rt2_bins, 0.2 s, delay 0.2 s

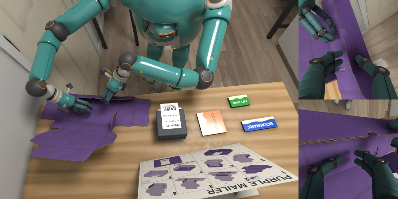R 605 -240 26, -9 45 -89, -19 87 46, 27, tips 0 -21 144, 12 23 147, -12 22 146. L 530 -140 66, 35 -43 -83, -88 15 -45, 31, tips 0 26 146, 12 -21 147, -12 -21 147. Base. Camera 820 199 789, -41 -19 -89, -29 95 -8

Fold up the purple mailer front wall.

0 128 128 128 128 128 128 143 128 128 128 128 128 128 128 128 128 111 125 124 125 139 150 190 128 124 127 128 128 128 128 128 128 128 128 128
